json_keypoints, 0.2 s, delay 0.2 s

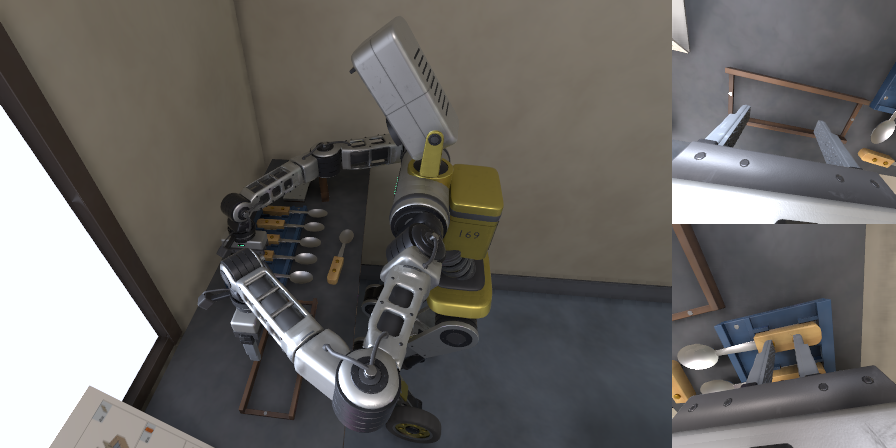R 484 144 55, 0 5 -100, 99 12 1, 27. L 342 369 123, 0 0 -100, 11 -99 0, 90. Base. Camera 68 722 792, 20 -72 -66, -97 -24 -3
{"right": {"points": [484.3, 138.3, 175.4, 460.8, 141.1, 55.4, 507.7, 146.8, 55.6]}, "left": {"points": [342.2, 368.9, 243.3, 348.3, 314.8, 123.0, 335.9, 424.0, 123.5]}, "base": [0.0, 0.0, 0.000]}

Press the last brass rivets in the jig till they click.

{"right": {"points": [479.0, 130.1, 208.1, 449.6, 129.2, 88.2, 506.6, 140.8, 88.3]}, "left": {"points": [344.1, 369.7, 242.1, 349.9, 315.5, 121.9, 337.5, 424.6, 122.3]}, "base": [0.1, 0.0, 0.000]}
